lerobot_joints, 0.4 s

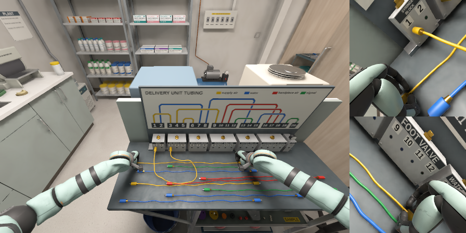R joints 20 58 -39 97 47 -55 57, 468 -340 6, 0 0 -100, 100 2 0, 7, tips 15 26 91, 15 53 91, 5 37 62. L joints 26 42 -46 101 38 -74 76, 468 202 4, 0 0 -100, -100 1 0, 6, tips 15 -26 90, 15 -53 92, 6 -36 62. Torso joints 360. Base. Head 0 38. Camera 94 -1 642, 77 0 -64, 0 -100 0
{"right_j1.pos": 19.8, "right_j2.pos": 57.8, "right_j3.pos": -39.1, "right_j4.pos": 96.5, "right_j5.pos": 47.0, "right_j6.pos": -54.7, "right_j7.pos": 57.2, "right_grip.pos": 8, "right_thumb_x.pos": 15.0, "right_thumb_y.pos": 25.7, "right_thumb_z.pos": 90.7, "right_index_x.pos": 14.7, "right_index_y.pos": 53.3, "right_index_z.pos": 91.5, "right_middle_x.pos": 5.4, "right_middle_y.pos": 36.5, "right_middle_z.pos": 62.2, "left_j1.pos": 26.4, "left_j2.pos": 42.2, "left_j3.pos": -46.4, "left_j4.pos": 100.6, "left_j5.pos": 37.8, "left_j6.pos": -74.1, "left_j7.pos": 76.3, "left_grip.pos": 8, "left_thumb_x.pos": 14.9, "left_thumb_y.pos": -25.9, "left_thumb_z.pos": 90.2, "left_index_x.pos": 14.8, "left_index_y.pos": -52.7, "left_index_z.pos": 91.6, "left_middle_x.pos": 5.6, "left_middle_y.pos": -36.4, "left_middle_z.pos": 62.1, "t1.pos": 360.3, "forward.pos": 0.0, "left.pos": 0.0, "turn_left.pos": 0.0, "pan.pos": 0.0, "tilt.pos": 38.0}

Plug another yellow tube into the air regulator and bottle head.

{"right_j1.pos": 19.6, "right_j2.pos": 57.0, "right_j3.pos": -39.3, "right_j4.pos": 95.7, "right_j5.pos": 46.1, "right_j6.pos": -54.0, "right_j7.pos": 57.0, "right_grip.pos": 7, "right_thumb_x.pos": 15.0, "right_thumb_y.pos": 28.3, "right_thumb_z.pos": 90.7, "right_index_x.pos": 15.0, "right_index_y.pos": 50.7, "right_index_z.pos": 91.4, "right_middle_x.pos": 5.3, "right_middle_y.pos": 36.6, "right_middle_z.pos": 61.8, "left_j1.pos": 26.1, "left_j2.pos": 42.0, "left_j3.pos": -46.6, "left_j4.pos": 99.8, "left_j5.pos": 37.0, "left_j6.pos": -72.9, "left_j7.pos": 76.0, "left_grip.pos": 6, "left_thumb_x.pos": 14.9, "left_thumb_y.pos": -27.9, "left_thumb_z.pos": 90.2, "left_index_x.pos": 15.2, "left_index_y.pos": -50.1, "left_index_z.pos": 91.6, "left_middle_x.pos": 5.5, "left_middle_y.pos": -36.4, "left_middle_z.pos": 62.3, "t1.pos": 360.4, "forward.pos": 0.0, "left.pos": 0.0, "turn_left.pos": 0.0, "pan.pos": 0.0, "tilt.pos": 37.8}
